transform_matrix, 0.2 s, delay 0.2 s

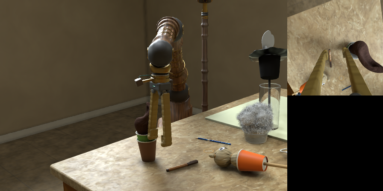R 1116 -88 125, 3 -4 -100, -81 -58 0, 70. Camera 2512 -34 669, -96 -7 -26, -7 100 -4
matrix: 0.579 -0.815 0.030 1.116 -0.814 -0.580 -0.041 -0.088 0.051 -0.001 -0.999 0.125; gripper: 0.070

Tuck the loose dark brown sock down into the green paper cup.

matrix: 0.579 -0.815 0.030 1.107 -0.814 -0.580 -0.041 -0.096 0.051 -0.001 -0.999 0.124
